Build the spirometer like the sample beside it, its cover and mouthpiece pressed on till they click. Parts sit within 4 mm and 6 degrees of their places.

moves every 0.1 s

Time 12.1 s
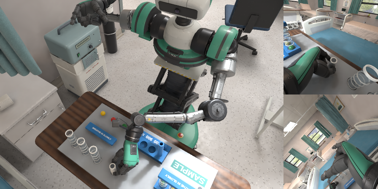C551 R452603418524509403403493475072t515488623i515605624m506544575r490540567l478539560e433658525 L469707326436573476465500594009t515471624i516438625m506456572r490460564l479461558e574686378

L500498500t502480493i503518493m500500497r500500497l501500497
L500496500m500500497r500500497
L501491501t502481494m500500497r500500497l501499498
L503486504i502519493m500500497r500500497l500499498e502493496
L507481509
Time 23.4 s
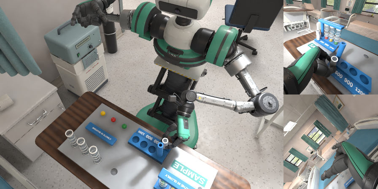C551 R452604417526509404404497474068t515489623i515601625m506544575r490540567l478539560e433658524 L523703350436573477465499594009t519470624i515437625m507455563r490457556l478458551e629683383

R498517492506493484500t500511501i500484501 Lt500501500i500499500
R498523488509490477500t500512501i500488500 Lt500501500i500499500
R500528486511488471500t500510500i500490500 L501498501t500501500i500498500
R503529486511486468500t500510500i500488500 L502495501t500502500i500498500e503494498
R507528487510485467500t500510500i500488500 L505490502t500506500i500495500m500500502r500501501l500501501
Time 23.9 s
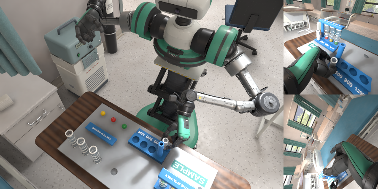C551 R453617411548507412420545460040t515506625i515579626m506544575r490540567l478539560e432664519 L523702351436573477465499594013t519473624i515434626m507455563r490457556l478458551e629682383

R510525489509485466500t500510500i500490500 L507486502t498510500i500491500m500500504r500501502
R512521490508485466500t500509500 L509481502t497508500m500500506r500502506l501502505
R513517491507485465500t500509500 L510477501t497500500i500499500m500500506r500501504l501501504
R514513491506486465500t500498500i500498500 L511474496501500499500t498503500i500497500m500500506r500503504l501501506
R513510492505486464500t501513497i502484496m500500498r500500498l501500499 L510473491502500497500t499508500i500492500m500501505r500501505
